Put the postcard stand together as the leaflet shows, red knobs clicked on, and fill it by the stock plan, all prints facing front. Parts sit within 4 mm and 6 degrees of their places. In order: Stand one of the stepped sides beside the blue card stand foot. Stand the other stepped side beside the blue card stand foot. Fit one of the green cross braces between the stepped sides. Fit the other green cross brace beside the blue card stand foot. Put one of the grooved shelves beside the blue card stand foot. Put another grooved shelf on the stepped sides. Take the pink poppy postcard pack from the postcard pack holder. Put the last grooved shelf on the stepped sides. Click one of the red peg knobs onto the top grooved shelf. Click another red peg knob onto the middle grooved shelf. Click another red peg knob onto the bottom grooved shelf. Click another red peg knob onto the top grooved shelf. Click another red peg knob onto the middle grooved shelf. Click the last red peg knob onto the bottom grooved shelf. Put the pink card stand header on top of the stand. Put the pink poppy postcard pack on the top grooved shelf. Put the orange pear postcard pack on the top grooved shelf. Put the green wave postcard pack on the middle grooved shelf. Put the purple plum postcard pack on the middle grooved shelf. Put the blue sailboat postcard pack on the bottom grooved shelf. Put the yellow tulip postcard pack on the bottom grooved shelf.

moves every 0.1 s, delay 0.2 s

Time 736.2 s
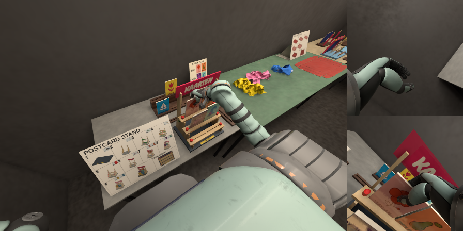C550 R531610372491599515451483585003t513531605i520546606m506547605e593602299 L358571271488587549521550416020t512477605i520444606m505444606e405603242 E470550

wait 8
Rt501499500i500501500m500501500
hold
hold
Rt501499500i500501500m500501500
hold
Rt500499500i500501500m500501500
hold
Rt499499500i500501500m500501500
hold
Ri500501500m500501500
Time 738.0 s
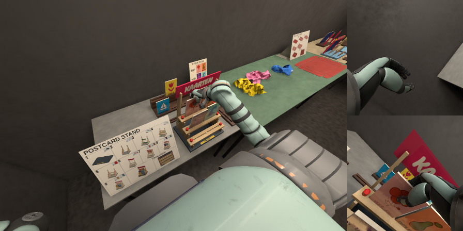C550 R531610372491599515451483585008t513528605i520548606m506549605e593602299 L358571271488587549521550416020t512477605i520444606m505444606e405603242 E470550

hold
Rt500499500i500501500m500501500
Rt499497500i499502500m499502500
Rm499502500
Rt499497500i499502500m499502500
Rt499496500i499502500m499502500
Ri499502500m499502500
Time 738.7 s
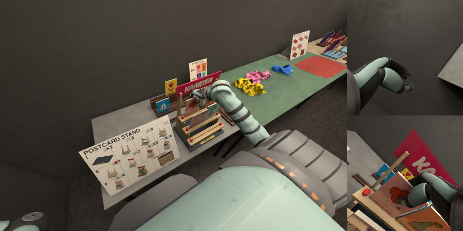C550 R531610372491599515451483585013t512525605i519550606m505551605e593602299 L358571271488587549521550416020t512477605i520444606m505444606e405603242 E470550

Rt500497500i499502500m499502500
Ri499502500m499503500
R500498499501500500500i499502500
R500498499503500502500i499502500m500503500e496506493
